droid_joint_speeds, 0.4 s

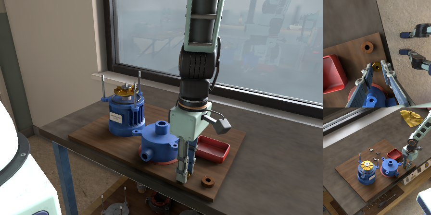R joints 16 47 19 121 -45 19 -64, 428 3 35, 0 1 -100, -97 -25 -1, 25. Torso joints 439. Base. Camera 58 -273 423, 64 64 -42, 72 -69 4

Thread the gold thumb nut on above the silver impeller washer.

[0.28, -0.28, 0.37, 0.08, 0.10, 0.31, -0.39, 0.89, 0.000, 0.000, 0.000, 0.000]
